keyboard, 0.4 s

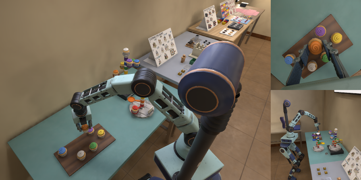R -273 850 642, -8 98 19, 93 0 37, 45. Base. Camera 996, 3 64 76, 100 -4 0

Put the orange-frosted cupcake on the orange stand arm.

> d59 r23 w72 e12 x1
